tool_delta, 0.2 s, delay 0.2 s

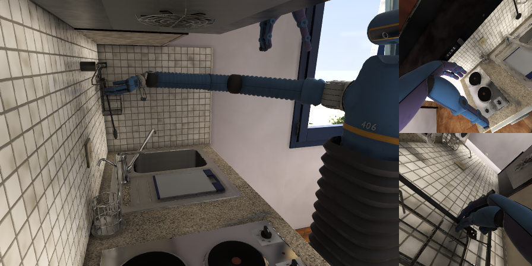R -426 125 1125, -95 14 -28, 28 0 -96, 8, tips 14 31 144, 23 54 143, 6 55 143, -9 36 58. L 234 -46 684, 0 100 0, 96 0 28, 116, tips 15 27 139, 23 -111 142, 6 -111 142, -10 -112 137. Camera 1402, 0 28 96, 100 -1 0

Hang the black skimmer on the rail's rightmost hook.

R504499507501496499492t502520498i498487494m499490495r500500500 L500500500500500500500
